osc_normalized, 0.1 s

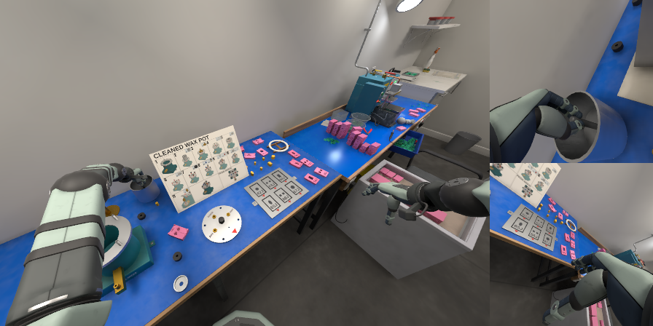R 444 -364 1076, -1 -2 -100, 99 16 -1, 81, tips 13 -10 103, 18 89 104, 3 90 105, -11 90 102. L 616 546 893, 0 0 -100, -93 -36 0, 4, tips 13 -30 104, 20 -44 105, 6 -49 105, -9 -33 51. Base. Camera 139 8 1502, 74 6 -67, 8 -100 0

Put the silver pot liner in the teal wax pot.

[0.000, 0.000, 0.000, 0.000, 0.000, 0.000, -1.00, 0.000, 0.000, 0.000, 0.000, 0.000, 0.000, 0.000, 0.000, 0.000, 0.000, 0.000, 0.000, -0.011, -0.004, 0.086, -0.003, 0.008, -0.012, 1.00, -0.003, -0.014, -0.011, -0.001, 0.007, -0.006, 0.000, 0.000, 0.000, 0.000, 0.000, 0.000, 0.000, 0.000, 0.000]
